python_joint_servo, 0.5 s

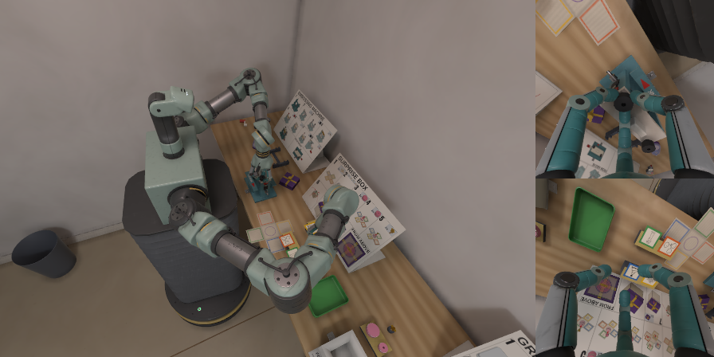R joints 119 58 -112 105 -110 108 100, 463 -339 220, 0 0 -100, 0 100 0, 44, tips 0 -30 146, 26 15 147, -26 15 147. L joints 112 22 -110 128 -104 82 -106, 355 63 150, 0 0 -100, -100 6 0, 19, tips 0 17 145, 17 -8 146, -15 -8 145. Torso joints 386. Base. Camera 122 -667 1008, 22 63 -75, 96 -29 4
right.servo_j([2.069, 1.005, -1.946, 1.829, -1.918, 1.890, 1.738])
right.gripper.move(0.044)
right.move_thumb(0.000, -0.030, 0.146)
right.move_index(0.026, 0.015, 0.147)
right.move_middle(-0.026, 0.015, 0.147)
left.servo_j([1.959, 0.382, -1.917, 2.233, -1.812, 1.430, -1.849])
left.gripper.move(0.019)
left.move_thumb(0.000, 0.017, 0.145)
left.move_index(0.017, -0.008, 0.146)
left.move_middle(-0.015, -0.008, 0.145)
torso.move(0.386)
base.move(0.000, 0.000, 0.000)

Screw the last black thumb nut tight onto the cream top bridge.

right.servo_j([2.070, 1.007, -1.946, 1.832, -1.918, 1.891, 1.738])
left.servo_j([2.013, 0.360, -1.978, 2.232, -1.760, 1.355, -2.866])
left.gripper.move(0.004)
left.move_thumb(0.000, -0.004, 0.133)
left.move_index(-0.014, 0.008, 0.124)
left.move_middle(0.014, 0.004, 0.125)
